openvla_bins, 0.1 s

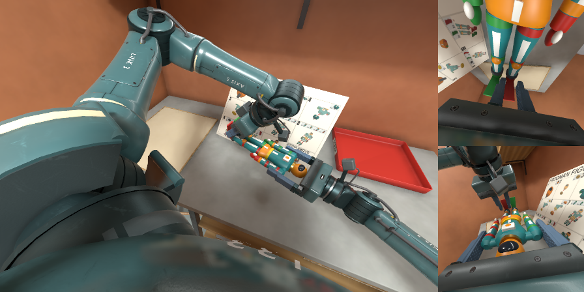R 179 41 489, -75 -50 43, 66 -53 54, 102. L 45 -47 530, -46 25 85, -65 56 -51, 23. Base. Head 47 44. Camera 525, 0 -72 -69

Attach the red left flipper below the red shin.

128 128 128 128 128 128 212 130 124 123 124 130 125 54 128 128 128 128 128
